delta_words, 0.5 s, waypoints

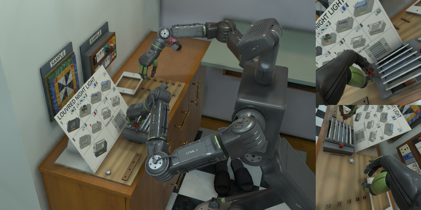R -26 1039 1599, 0 100 0, -76 0 -64, 23, tips 15 28 125, 24 66 125, 6 66 126, -10 40 66, -21 39 59. L -75 1074 1278, -3 100 6, 94 5 -33, 5, tips 15 -36 124, 24 -56 126, 6 -56 125, -10 -43 56, -22 -42 51. Base. Camera 1181, 1 61 80, 100 -2 0

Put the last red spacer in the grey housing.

R near 1 open 1t500500500i500501500m500500499r500500499l500501500 L down 27 close 5t502488497i499509497m500505498r500500500l500500500 B500500500
